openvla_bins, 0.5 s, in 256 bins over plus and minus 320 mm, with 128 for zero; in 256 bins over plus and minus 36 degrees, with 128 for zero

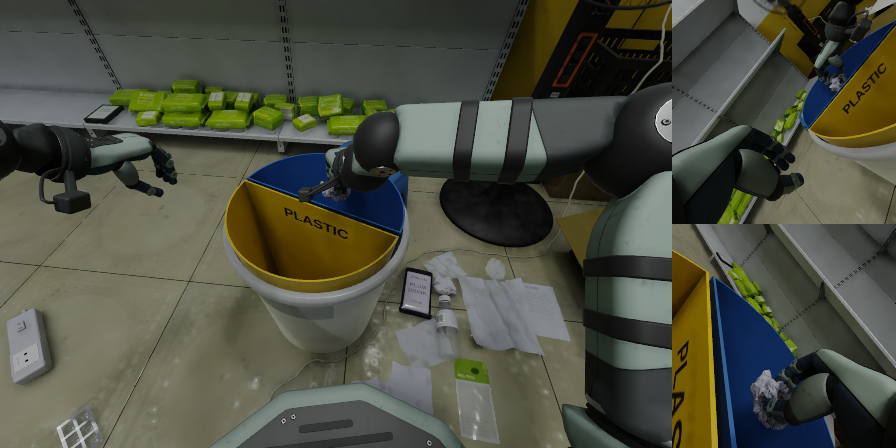R -2 -80 590, -5 46 89, -20 -88 44, 15, tips 13 24 105, 18 53 105, 3 52 105, -11 47 103. L -276 -64 464, 12 48 87, -45 81 -38, 14, tips 12 -26 105, 17 -52 105, 4 -53 106, -11 -53 102. Base. Head -6 48. Camera 783, 0 -67 -74

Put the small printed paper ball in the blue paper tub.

128 128 129 128 128 128 254 128 114 128 128 143 128 128 141 129 128 144 128 128 128 128 128 128 128 45 128 128 128 128 128 128 128 128 128 128 128 128 128 128 128 128 128
